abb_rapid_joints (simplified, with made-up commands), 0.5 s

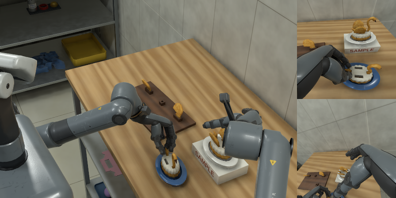R joints 51 66 -28 106 -95 54 -108, 571 -52 311, 2 81 -59, 99 -10 -11, 96, tips 17 -13 122, 29 106 124, 6 107 125, -18 107 121. L joints 8 34 -15 126 37 -81 59, 524 154 61, -8 -52 -85, -97 -16 20, 7, tips 17 -34 123, 25 -62 124, 6 -54 123, -13 -41 60. Torso joints 627. Base. Camera -28 -659 1029, 41 67 -62, 86 -52 0
T_ROB_R: MoveAbsJ [50.7,66.2,-28.3,105.9,-94.8,54.5,-108.1], v10, fine, tool0;
T_ROB_R: g_MoveTo 96.0;
T_ROB_R: Set_thumb [16.8,-12.7,121.9];
T_ROB_R: Set_index [29.1,105.9,123.5];
T_ROB_R: Set_middle [5.6,107.0,124.6];
T_ROB_R: Set_ring [-18.0,106.8,121.1];
T_ROB_L: MoveAbsJ [8.2,34.2,-15.2,126.4,37.1,-81.2,59.4], v10, fine, tool0;
T_ROB_L: g_MoveTo 7.3;
T_ROB_L: Set_thumb [16.8,-34.5,123.5];
T_ROB_L: Set_index [24.9,-62.4,124.4];
T_ROB_L: Set_middle [5.6,-54.2,122.7];
T_ROB_L: Set_ring [-13.3,-41.2,59.8];
Set_torso [627.1];
Set_base [0.0,0.0,0.0];

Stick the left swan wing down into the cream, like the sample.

T_ROB_L: MoveAbsJ [9.8,36.4,-9.5,126.2,43.0,-84.1,57.2], v80, fine, tool0;
T_ROB_L: g_MoveTo 39.9;
T_ROB_L: Set_thumb [16.8,-18.3,123.5];
T_ROB_L: Set_index [25.9,-75.7,124.4];
T_ROB_L: Set_middle [5.6,-74.6,124.1];
T_ROB_L: Set_ring [-13.2,-40.3,66.4];
